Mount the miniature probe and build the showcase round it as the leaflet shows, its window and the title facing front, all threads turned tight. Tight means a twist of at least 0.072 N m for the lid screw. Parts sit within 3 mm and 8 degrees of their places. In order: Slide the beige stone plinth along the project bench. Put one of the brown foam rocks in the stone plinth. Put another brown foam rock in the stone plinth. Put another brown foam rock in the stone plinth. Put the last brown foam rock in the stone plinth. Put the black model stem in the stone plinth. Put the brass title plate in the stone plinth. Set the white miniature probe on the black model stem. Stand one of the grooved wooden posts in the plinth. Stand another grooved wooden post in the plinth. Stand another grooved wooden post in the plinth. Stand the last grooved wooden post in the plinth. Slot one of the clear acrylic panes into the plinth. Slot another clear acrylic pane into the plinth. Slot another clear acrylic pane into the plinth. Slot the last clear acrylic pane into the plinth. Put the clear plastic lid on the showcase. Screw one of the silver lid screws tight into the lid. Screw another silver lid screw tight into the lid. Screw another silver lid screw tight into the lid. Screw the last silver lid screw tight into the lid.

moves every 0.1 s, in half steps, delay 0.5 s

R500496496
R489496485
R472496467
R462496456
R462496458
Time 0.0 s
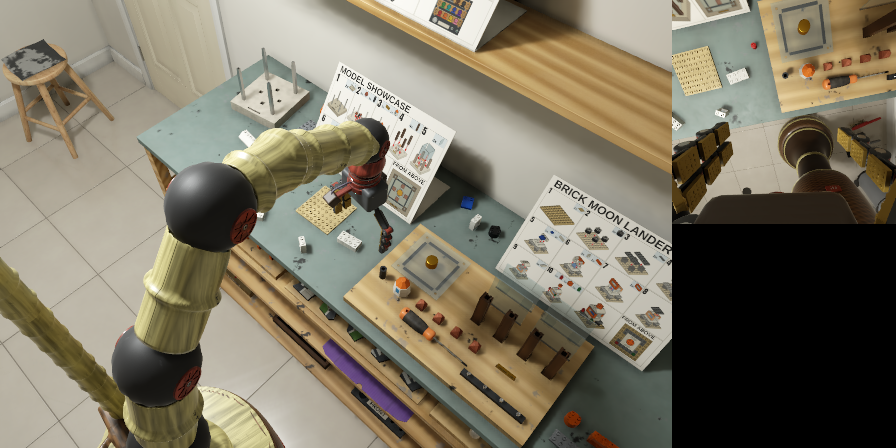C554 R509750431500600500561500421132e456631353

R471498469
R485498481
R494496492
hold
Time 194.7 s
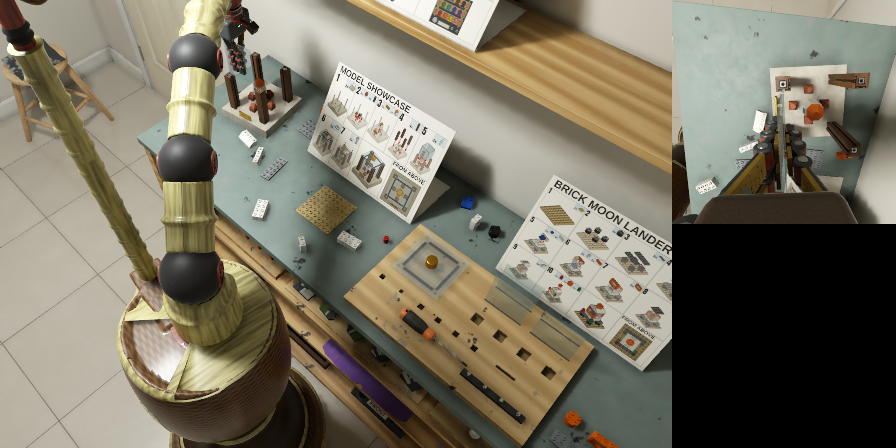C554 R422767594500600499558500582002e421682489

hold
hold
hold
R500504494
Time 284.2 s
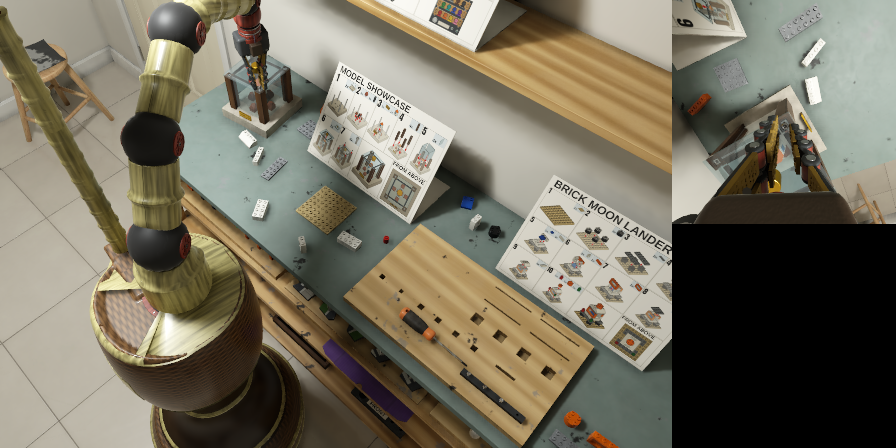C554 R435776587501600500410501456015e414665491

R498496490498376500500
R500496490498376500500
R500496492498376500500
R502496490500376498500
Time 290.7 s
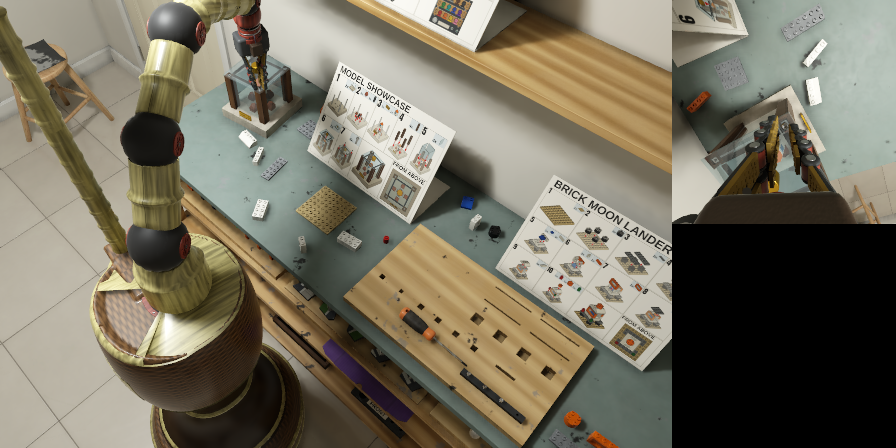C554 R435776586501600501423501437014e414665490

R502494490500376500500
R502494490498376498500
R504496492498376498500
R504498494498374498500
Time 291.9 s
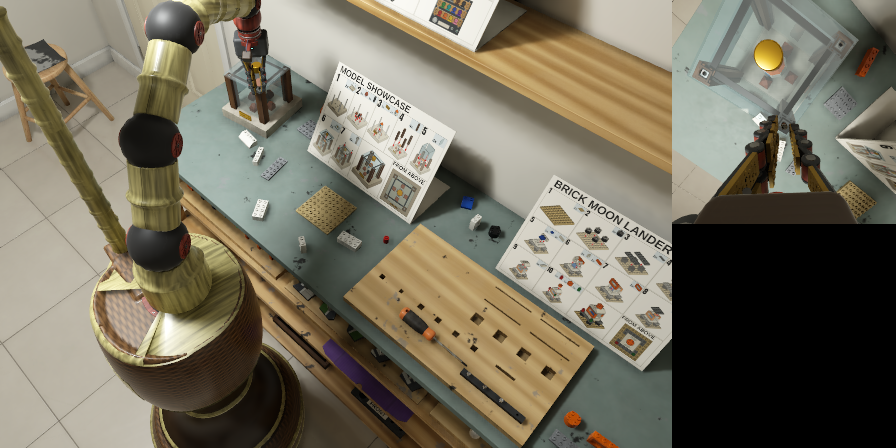C554 R436776583501600500597499524014e415663488

R500496504500374500500
R498496504500374498500
R496498502500376498485
R494500502498376500500
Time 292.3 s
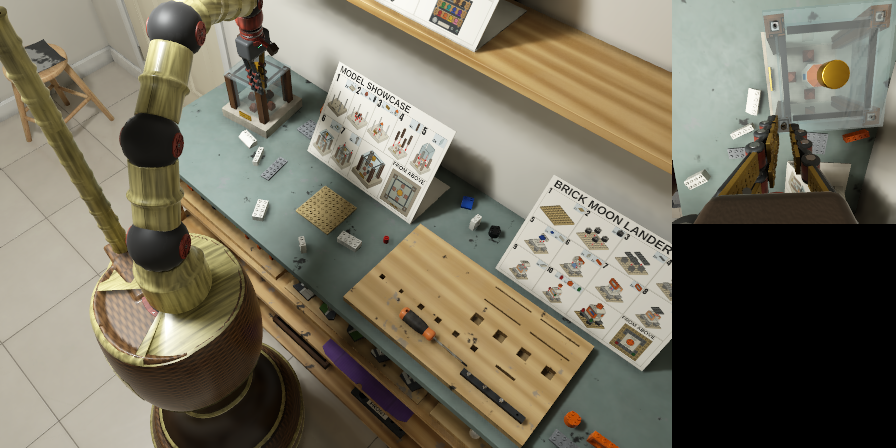C554 R437776584501600500542499591014e415664489

R496500502498384500500
R496498500500426500500
R498498496500470500500
Re500516504
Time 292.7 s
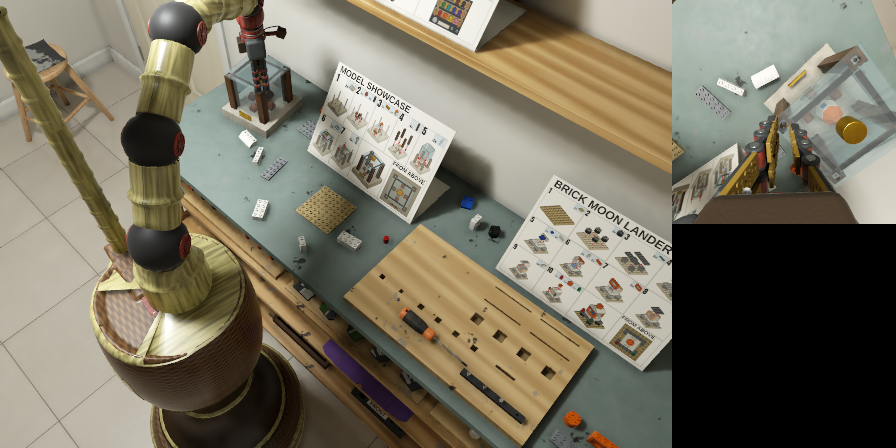C554 R437776586501600501454500589014e415664490

hold
hold
hold
R500498494502550500500
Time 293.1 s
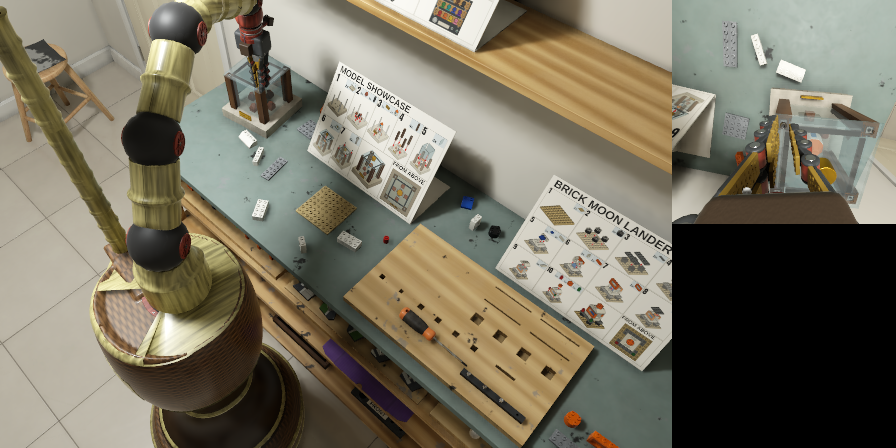C554 R436777587501600500409501542009e415665491

R502498492502600500500
R502498490502624502500
R502498490502626502500
R500498490502626502500
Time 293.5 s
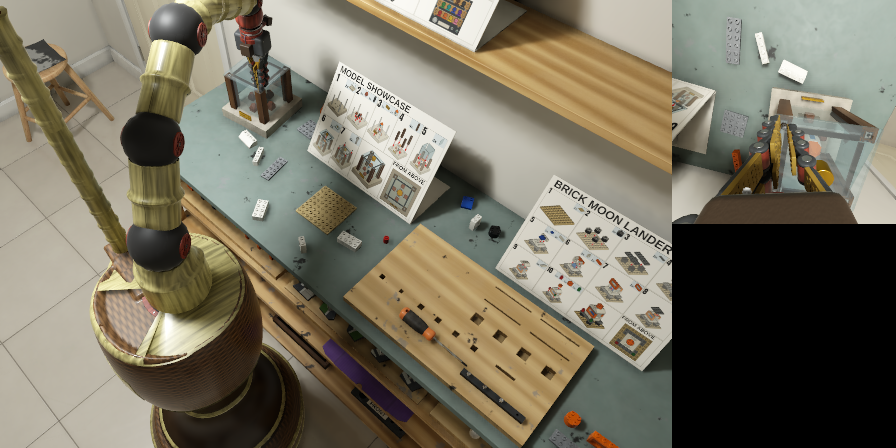C554 R436777587501600500409501541008e415665491

R498498490500628502500
R496498490500626502500
R494498492502626500500
R494498494502626500500
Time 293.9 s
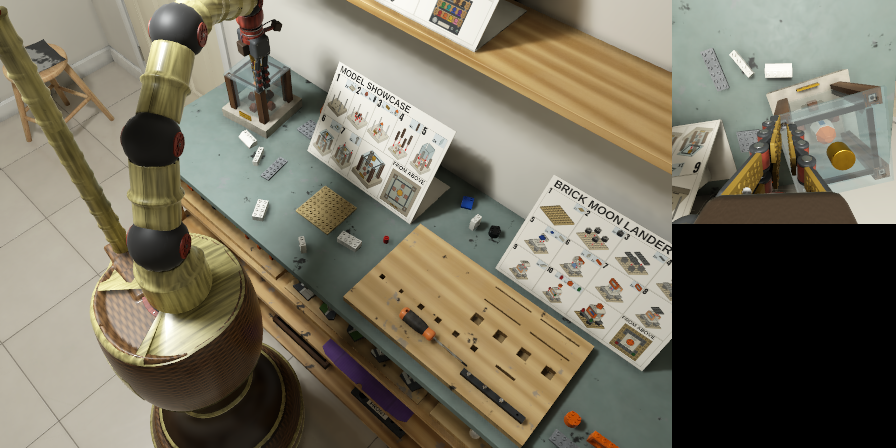C554 R437777586501600501454500589008e415665490

R492498494502626500500
R492498496502626502500
R492500498502626502500
R492498500502626500500
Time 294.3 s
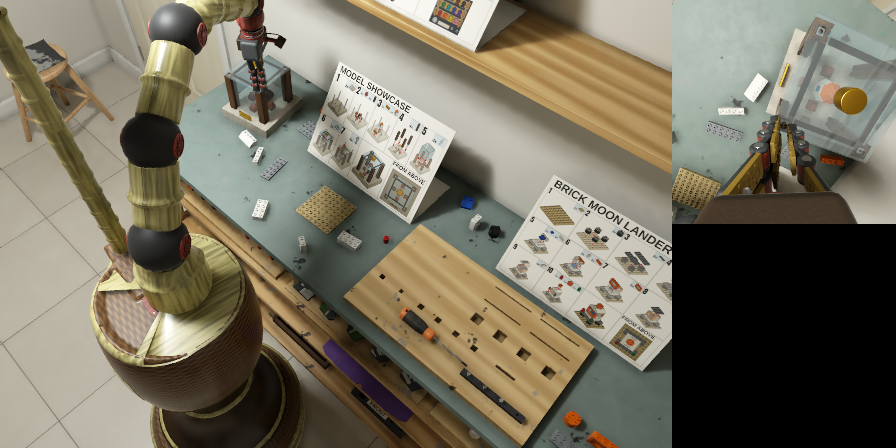C554 R437777584501600500541499591007e415664489

R492498502502626500500
R494498502504626502500
R494500504504626500500
R496500506504626500500
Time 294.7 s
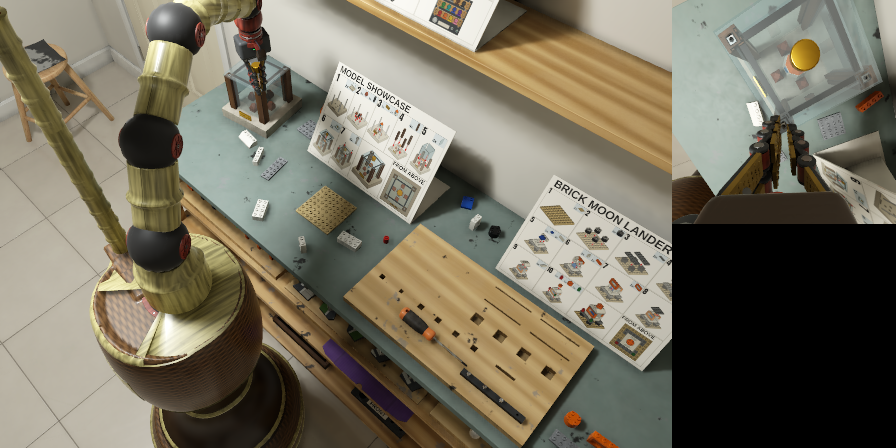C554 R436777583501600501597499524007e414664488

R498498506502626500500
R500498506504626500500
R502500506504626500500
R502498504502626500500
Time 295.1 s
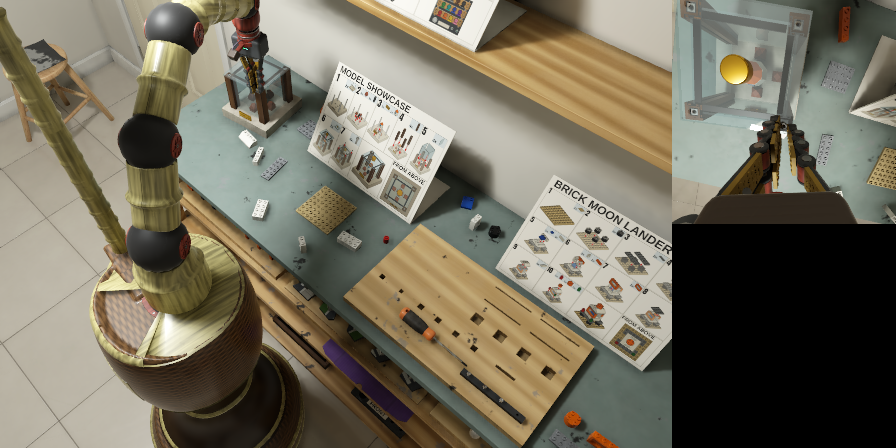C554 R434777583501600500579499439007e414664489

R504498504502626500500
R506500502502626498500
R506500500502618498510
R504500498502576498507
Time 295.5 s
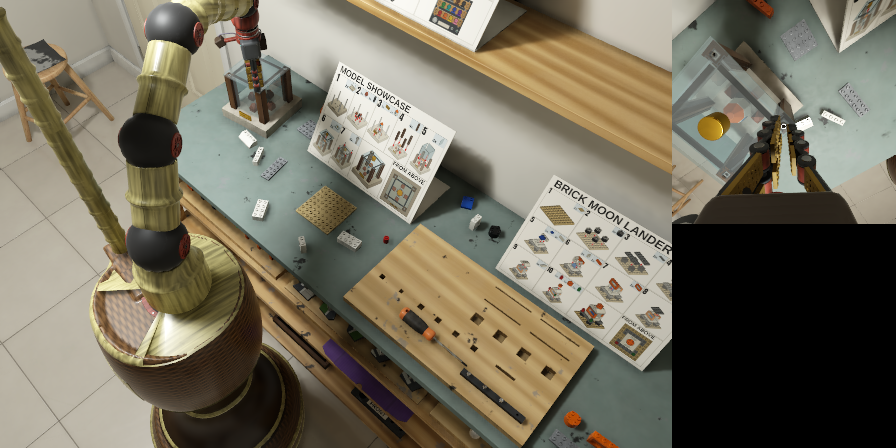C554 R433777585501600500502500400007e414665490

R502500496502530498500
hold
hold
hold
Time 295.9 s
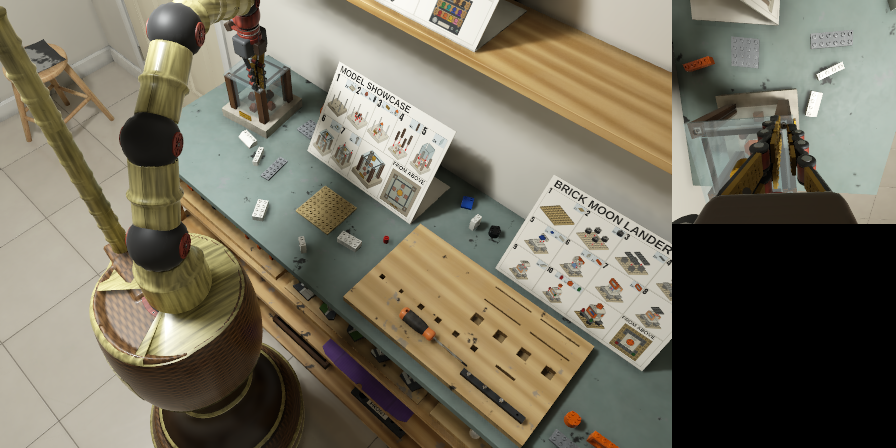C554 R434777586500600500423500436008e414665491

hold
R500500496500500500500
hold
hold
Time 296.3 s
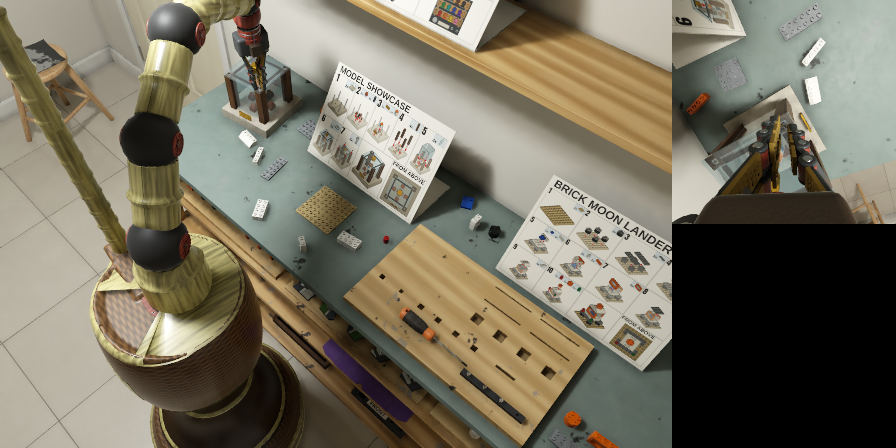C554 R435776586501600501411501455014e414665490

R496498494500450500500
R494494492498400498500
R494494490498376498500
R496494492500376500500
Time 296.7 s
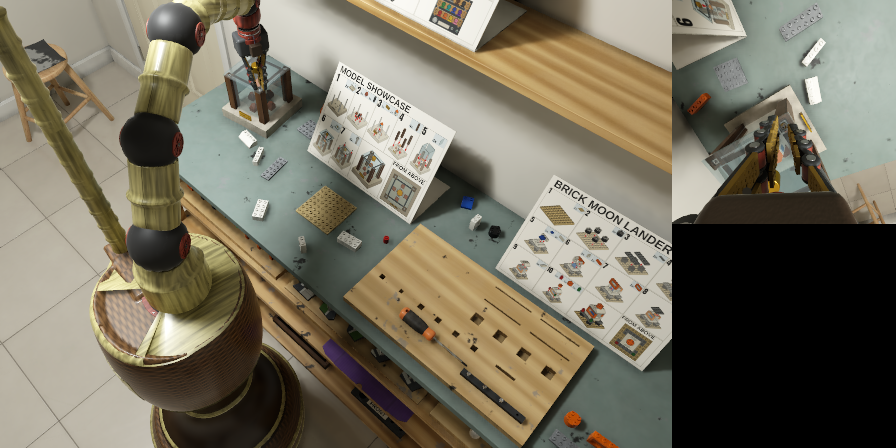C554 R435776586501600501410501455014e414665490

R498494492500376500500
R500494490500376498500
R500496490498374498500
R500496490498374500500
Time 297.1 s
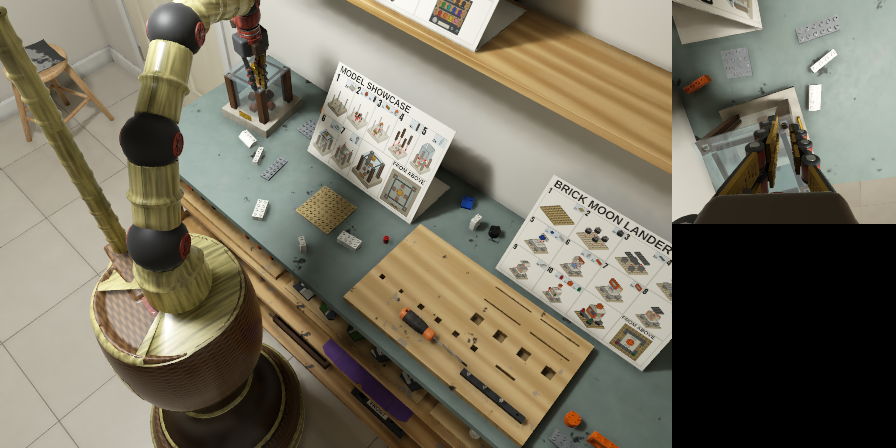C554 R434776586501600500439501421015e414665490

R502498492498376500500
R506496492500376500500
R506496494500376498500
R506494494498376498500
